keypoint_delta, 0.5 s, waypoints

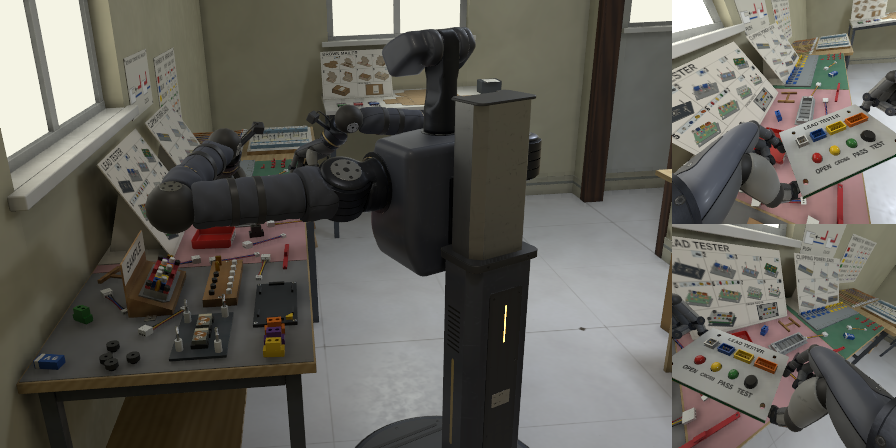R -119 503 1679, -32 91 -27, -65 0 76, 30, tips 15 16 125, 15 78 125, 6 43 75, -10 40 66, -22 39 60. L -253 503 1567, 33 91 26, 63 0 -78, 30, tips 15 -16 125, 15 -78 125, 6 -44 74, -10 -40 66, -22 -39 60. Base. Camera 659, -1 35 94, 100 4 0

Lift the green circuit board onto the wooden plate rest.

R499499498503500496497500503t503500500i501501500m500500500r500500499l500499500 L502499501503500497498499504t503500499i501500499m500500500r500500500l500500500 B500500470
